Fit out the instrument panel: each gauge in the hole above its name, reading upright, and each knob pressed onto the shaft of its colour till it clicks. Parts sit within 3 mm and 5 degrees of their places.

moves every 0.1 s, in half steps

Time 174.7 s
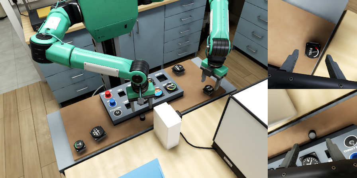C546 R496689395500600501402500479066e406614415 L579690431500600500562500421066e590607520

R499530502e511516499
Re510500501
hold
hold
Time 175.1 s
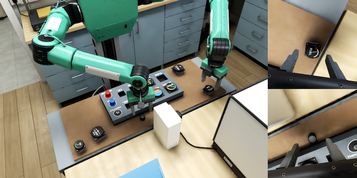C546 R496693395500600500402500479066e407615415 L579690431500600500562500421066e590607520

R497498501
hold
R497512501500502500474 L497508501500498500492
R498534499 L497524501500494500500
R498550499 L497536501500494500500
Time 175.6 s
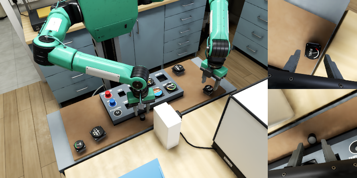C546 R496695395500600500402500480043e407617415 L579692431500600500563500422058e590608519

R498548499 L500534500
R499534502500500500500 L499522502
hold
hold
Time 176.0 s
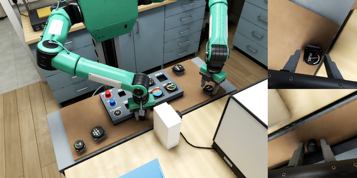C546 R496704395500600501402500480040e408621415 L579698431500600500564500423058e590611519

R497496501
hold
R497498501500500500460
hold
